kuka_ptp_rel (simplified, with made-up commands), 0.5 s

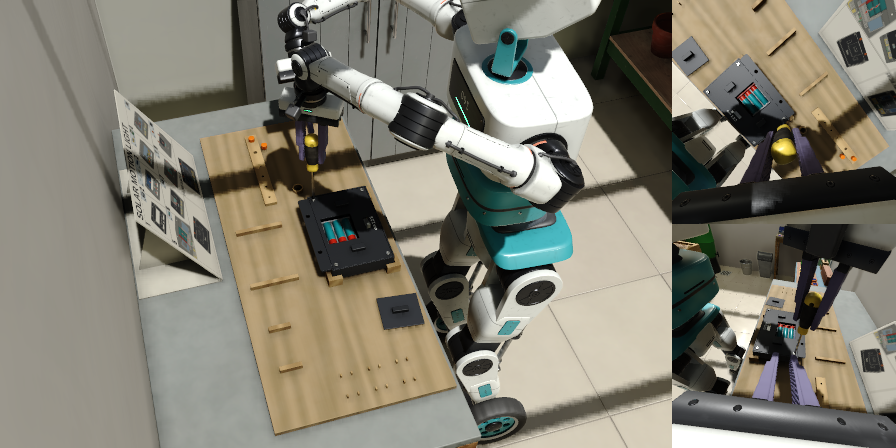R joints 76 68 -74 102 -49 71 -67, 426 -177 1048, -6 76 -64, 100 8 0, 20. L joints 122 -7 -115 69 -49 78 127, 457 -73 1066, 0 0 -100, 89 -45 0, 33. Torso joints 393. Base. Camera 665 1165 2312, -13 -63 -76, -98 20 0

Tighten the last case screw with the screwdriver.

R: PTP_REL {A1 0.00, A2 0.05, A3 0.00, A4 0.04, A5 0.02, A6 -0.01, A7 -0.02}
L: PTP_REL {A1 -5.95, A2 2.06, A3 8.67, A4 -0.36, A5 -9.58, A6 5.51, A7 -57.31}
L: GRIP(0.4)
